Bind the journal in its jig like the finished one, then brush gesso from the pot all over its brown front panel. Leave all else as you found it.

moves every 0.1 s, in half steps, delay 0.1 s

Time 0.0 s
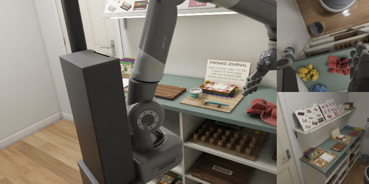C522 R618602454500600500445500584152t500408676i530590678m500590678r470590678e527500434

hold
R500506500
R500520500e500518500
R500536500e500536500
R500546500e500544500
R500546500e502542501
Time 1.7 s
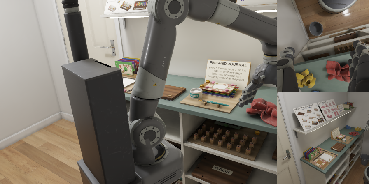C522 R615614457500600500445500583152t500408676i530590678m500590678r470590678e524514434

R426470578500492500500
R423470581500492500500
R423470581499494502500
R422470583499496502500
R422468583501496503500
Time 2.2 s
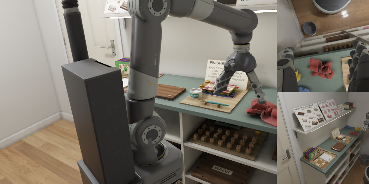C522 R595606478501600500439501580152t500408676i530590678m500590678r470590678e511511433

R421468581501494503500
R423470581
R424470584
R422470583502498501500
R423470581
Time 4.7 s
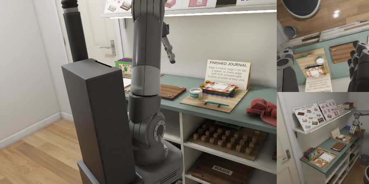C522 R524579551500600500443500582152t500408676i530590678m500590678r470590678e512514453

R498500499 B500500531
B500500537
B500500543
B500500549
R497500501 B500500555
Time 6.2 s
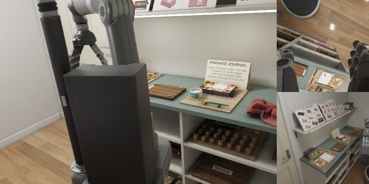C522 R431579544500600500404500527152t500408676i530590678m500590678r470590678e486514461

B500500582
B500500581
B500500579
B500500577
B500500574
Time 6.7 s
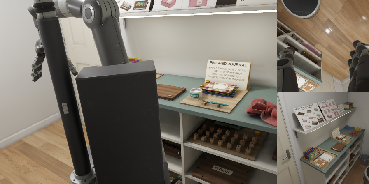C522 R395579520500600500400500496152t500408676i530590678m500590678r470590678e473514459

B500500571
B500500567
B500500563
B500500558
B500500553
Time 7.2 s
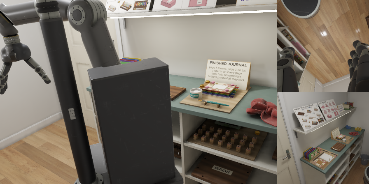C522 R372579493500600500405500470152t500408676i530590678m500590678r470590678e462514454

R502498501 B500500547
B500500541
B500500535
B500500529
B500500522
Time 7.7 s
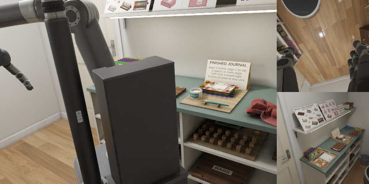C522 R361579473500600500411500455152t500408676i530590678m500590678r470590678e457514449

R501500503 B500500515
B500500508
B502500503
B508500500
B516500499
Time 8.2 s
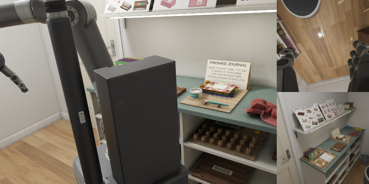C522 R359579469500600500413500451152t500408676i530590678m500590678r470590678e455514448

B526500499
B535500500
B542500500
B549500500
B555500500
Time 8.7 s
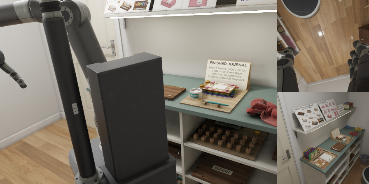C522 R350579485500600500413500451152t500408676i530590678m500590678r470590678e448514461

B560500500
B564500500
B566500501
B567500501
B568500500
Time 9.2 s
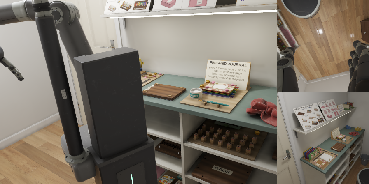C522 R333579515500600500413500451152t500408676i530590678m500590678r470590678e431514491

B567500500
B564500500
B559500500
B554500501
B548500501
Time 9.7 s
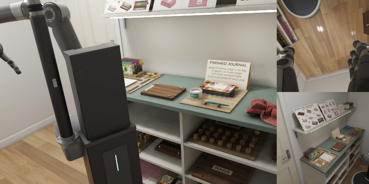C522 R316579546500600500413500451152t500408676i530590678m500590678r470590678e414514523

B542500500
B534500500
B526500500
B516500500
B507500500
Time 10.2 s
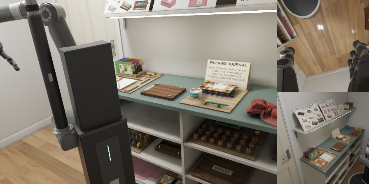C522 R306579563500600500413500451152t500408676i530590678m500590678r470590678e403514541

B502500497
B501500490
B501500480
B502500472
R501500503 B503500464
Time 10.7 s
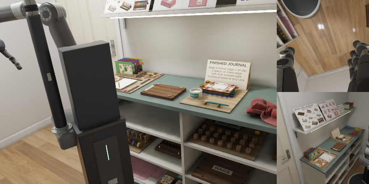C522 R308579569500600500411500455152t500408676i530590678m500590678r470590678e403514544

B504500457
B504500450
R502500501 B505500444
R502500501 B505500438
R501500503 B506500432
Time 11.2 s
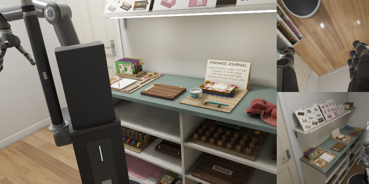C522 R320579594500600500404500472152t500408676i530590678m500590678r470590678e408514551

R501500503500502500500 B506500428
R502498501 B506500425
B507500422
B507499420
B507499420
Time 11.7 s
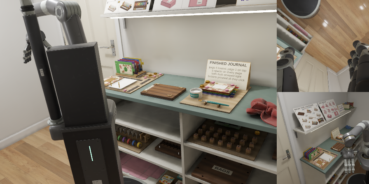C522 R346579627500600500400500501152t500408676i530590678m500590678r470590678e418514560

B507499420
B507499421
B507499423
B506500427
R500500500 B506500431
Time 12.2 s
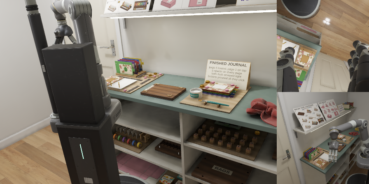C522 R383579652500600500405500532152t500408676i530590678m500590678r470590678e431514566

B506500435
B505500439
B504500445
B504500453
R498500499 B504500460
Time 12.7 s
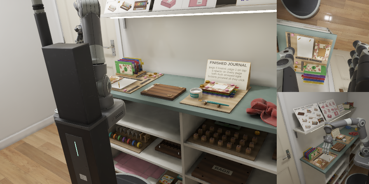C522 R415579663500600500415500553152t500408676i530590678m500590678r470590678e442514568

B503500467
B502500475
B501500485
R496500499500498500500 B501500493
hold
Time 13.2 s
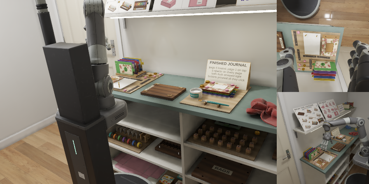C522 R429579665500600500421500561152t500408676i530590678m500590678r470590678e448514568

hold
hold
Rt500497499i500503499m500503499r500503499
Rt500489493i500511494m500511494r500511494
Rt500480487i500520488m500520488r500520488
Rt500477482i500523485m500523485r500523485
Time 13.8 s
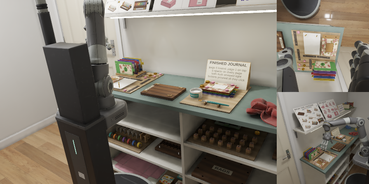C522 R429579665500600500420500560152t500402673i530597675m500597675r470597675e448514568

Rt500481485i500518487m500518487r500518487
Rt500489490
hold
hold
R510514501500512500500t500502501i500498501m500498501r500498501
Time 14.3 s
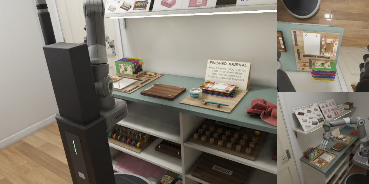C522 R429579665500600500420500560152t500381657i530618660m500618660r470618660e448514568

R520530503500528500500i500499501m500499501r500499501
R530548506500542500500t500510507i500495504m500495504r500495504
R536560506500552500500t500503503i500496502m500496502r500496502
R542566506502558501500t500501502
R544568507503562499500t500500501i500500499m500500499r500500499
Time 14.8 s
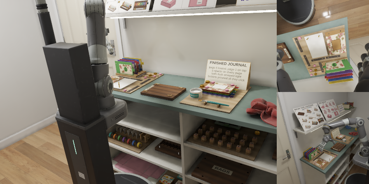C522 R435589666500600499442501582152t500387660i530614663m500614663r470614663e449514569

R542568508503562499500t500514508i500493504m500493504r500493504
R540570507502562501500t500503502i500498501m500498501r500498501
R542568506502562501500t500497498i500501499m500501499r500501499
R544568507503560499500t500493496i500503498m500503498r500503498
R542570508503560499500
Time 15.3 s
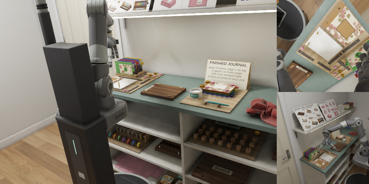C522 R448611669500600500505500600152t500389662i530611664m500611664r470611664e451516572

R540568507502560501500
R538562507502556501500
R534552505503548499500
R524538504503534499500
R515524501500522500500
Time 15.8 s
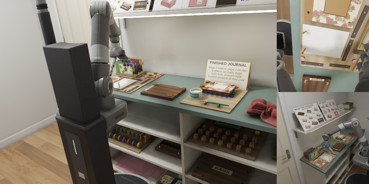C522 R458628671501600501554498584152t500386661i530612663m500612663r470612663e454519579

R508514501500512500500
R504506501502506501500
hold
hold
R502500501
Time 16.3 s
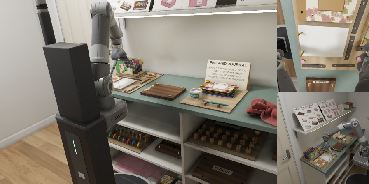C522 R460631671501600502562498579152t500386661i530612663m500612663r470612663e455519581

hold
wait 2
R488518485
R476536471498500499500
R469550462
R466556457
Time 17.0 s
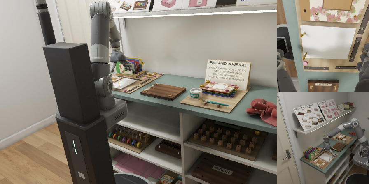C522 R457636667501600501562499579152t500386661i530612663m500612663r470612663e454519580

R466556457499500502500
R471548462
R479536474
R486524485
R491520489
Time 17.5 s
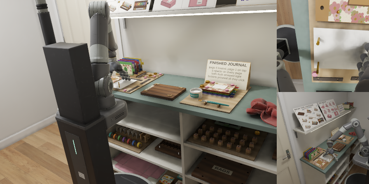C522 R449649657500600501562499579152t500386661i530612663m500612663r470612663e452518579

R493516491
R490510486
R489504483497500501500
R496494492
R508482507
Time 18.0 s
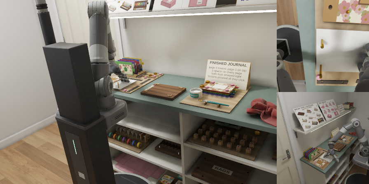C522 R447651654501600501562499579152t500386661i530613663m500613663r470613663e451518579

R517474523
R527474533500500500500
R537482545
R543488553
R537494547501500498500
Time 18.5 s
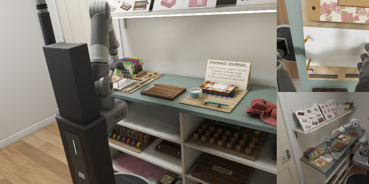C522 R454645663500600501562499579152t500386661i530612663m500612663r470612663e453519581

R525496532503500499500
R513496517
R507498509
R503500503
hold
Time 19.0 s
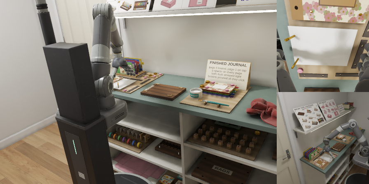C522 R459645670501600501562499579152t500386661i530612663m500612663r470612663e456522586

hold
R498518499
R497534497
R499534497
R500524500
R500512500
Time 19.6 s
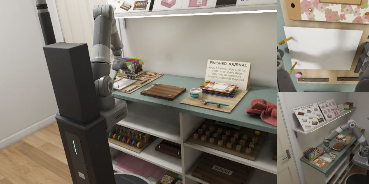C522 R459650669501600501562499579152t500386661i530612663m500612663r470612663e456523588

hold
hold
hold
hold
Rt500508507i500491507m500491507r500491507
Rt500512509i500488509m500488509r500488509
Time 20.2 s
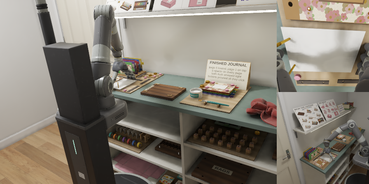C522 R459652669501600501562498579152t500386661i530612663m500612663r470612663e457524589

Rt500513509i500487509m500487509r500487509
Rt500504502i500498501m500498501r500498501
Rt500505503i500499500m500499500r500499500
Rt500510505i500497501m500497501r500497501
Rt500511506i500495502m500495502r500495502
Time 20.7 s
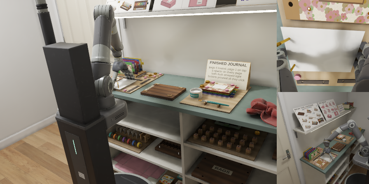C522 R459652669501600502562498579152t500393667i530604669m500604669r470604669e456524589

Rt500511506i500494503m500494503r500494503
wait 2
R500492500
R500484500
R503474499
R506470496500504500500
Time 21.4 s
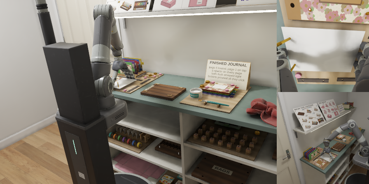C522 R459649669501600501562498579152t500395668i530604670m500604670r470604670e456523588

R520472486500512500500
R536474475500522500500
R560478455500538500500
R580482439499552502500
R591486432499558502500
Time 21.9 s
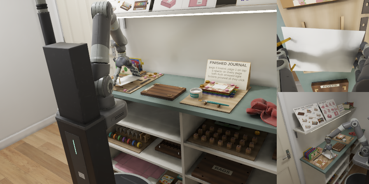C522 R469642661501600502578498562152t500395668i530604670m500604670r470604670e456519580

R597490428499560502500
R597494428499562502500
R597496428498562499500t500509505
R597498428498560499500
R597500428498560499500
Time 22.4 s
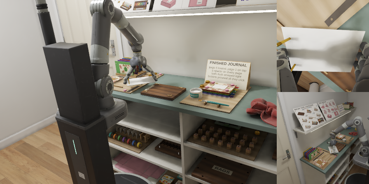C522 R496640642500600501600500507152t500395668i530604670m500604670r470604670e458515569

R598500426498560499500
R595500427498560499500
R589500433500556500500
R579500443500548500500
R557500458498534499500
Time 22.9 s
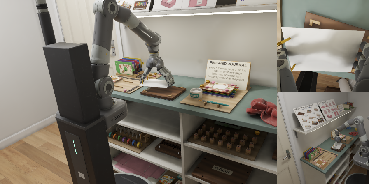C522 R522640622500600501588501452152t500394668i530603670m500603670r470603670e463515565

R537500473498522499500
R522498484498512499500
R511498493499506497500
hold
R498500499
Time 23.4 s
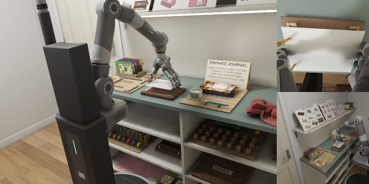C522 R530640617500600500579500438152t500394668i530603670m500603670r470603670e466516566

hold
hold
R497518501
R497536501
R499536502
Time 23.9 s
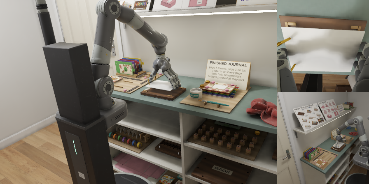C522 R530643617501600500579499439152t500394668i530603670m500603670r470603670e466516566

R500526500501500498500
R498520499
R498516499
R500508500t500508504i500494503m500494503r500494503
R500506500498500499500
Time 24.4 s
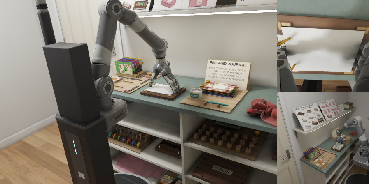C522 R530649617501600500579500439152t500394668i530603670m500603670r470603670e469518569

hold
hold
R500500500500500500500
Rt500510506
hold
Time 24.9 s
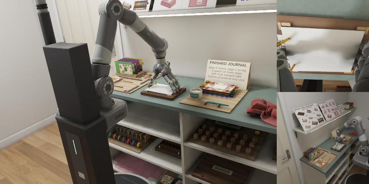C522 R530649617501600500579499439152t500394667i530603670m500603670r470603670e469518569

hold
R500500500
hold
hold
hold
R500500500
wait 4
Rt500505503i500497502m500497502r500497502
Rt500501500i500499500m500499500r500499500
Rt500499499i500501499m500501499r500501499
Rt500497498i500503498m500503498r500503498
Rt500497498i500504497m500504497r500504497
Rt500493494i500508495m500508495r500508495
Rt500493494i500507495m500507495r500507495
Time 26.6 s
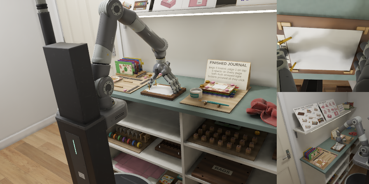C522 R530649617501600500579499439152t500391666i530606668m500606668r470606668e469518569

hold
Ri500503498m500503498r500503498
Rt500499499
R500496500
R500488500
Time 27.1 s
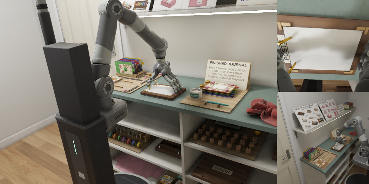C522 R530649617501600500579499439152t500385660i530613663m500613663r470613663e469518569

R500474500
R499460497
R498456499
R500462500
R502474501
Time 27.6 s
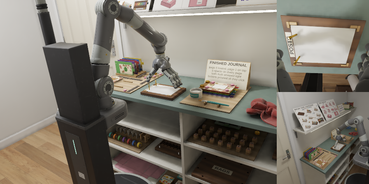C522 R530640617501600500579499439152t500385660i530613663m500613663r470613663e465516565

R500488500
hold
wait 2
Rt500503502i500497502m500497502r500497502
Rt500509508i500490507m500490507r500490507
Rt500517513i500483512m500483512r500483512
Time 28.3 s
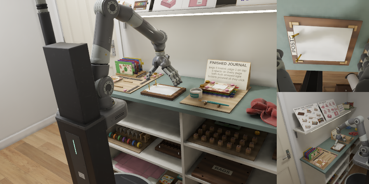C522 R530637617501600500579499439152t500386661i530612664m500612664r470612664e464515564

Rt500520513i500482512m500482512r500482512
Rt500516510i500486509m500486509r500486509
hold
Ri500496502m500496502r500496502
Rt500502501
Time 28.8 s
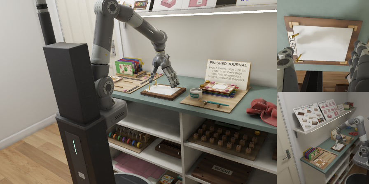C522 R530637617501600500579499439152t500406675i530592678m500592678r470592678e464515564

R499500502t500504500i500496500m500496500r500496500
R495496513502494501500t500512500i500488500m500488500r500488500
R490494528505486504500t500511500i500489500m500489500r500489500
R485490543508476507500t500510499i500489499m500489499r500489499
R482486559512470508500t500508499i500489499m500489499r500489499
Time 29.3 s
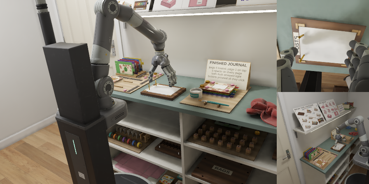C522 R528636621499600502583502445138t500418677i530579679m500579679r470579679e465515565

R476482570516464508500t500507500i500489500m500489500r500489500
R474480576519462507500t500506500i500488500m500488500r500488500
R473480577519460507500t500507500i500487500m500487500r500487500
R472482579521460507500t500508499i500488500m500488500r500488500
R472482579521462505500t500509499i500488500m500488500r500488500
